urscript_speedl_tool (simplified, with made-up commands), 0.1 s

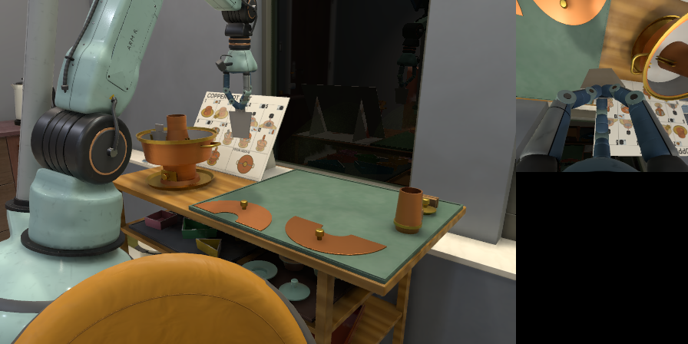R -51 122 1118, -1 100 9, -49 -8 87, 0, tips 0 -8 146, 6 3 146, -9 5 147. Base. Camera 389, 0 28 96, 100 1 0

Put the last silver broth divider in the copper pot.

speedl(in_tool([0.120, 0.214, -0.041, 0.02, 0.01, -0.08]), a=5)
rq_move(255)
set_thumb([0.000, 0.000, 0.000])
set_index([0.000, 0.000, 0.000])
set_middle([0.000, 0.000, 0.000])
set_base([0.000, 0.000, 0.00])
